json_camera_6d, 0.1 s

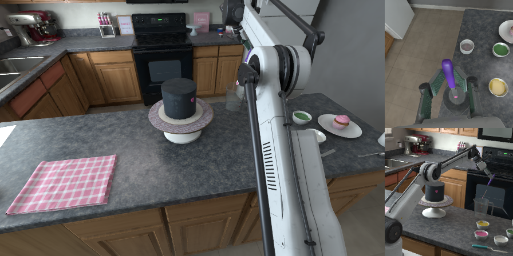R 307 -417 902, 58 34 74, 51 56 -66, 20. Base. Camera 614, 0 -76 -65
{"arm": {"position": [0.307, -0.417, 0.902], "rotation": [0.631, -0.761, -0.153, 0.512, 0.556, -0.656], "gripper": 0.020}, "base": [0.000, 0.000, 0.000]}

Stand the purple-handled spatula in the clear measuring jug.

{"arm": {"position": [0.308, -0.380, 0.933], "rotation": [0.663, -0.740, -0.112, 0.512, 0.557, -0.654], "gripper": 0.000}, "base": [0.000, 0.000, 0.000]}
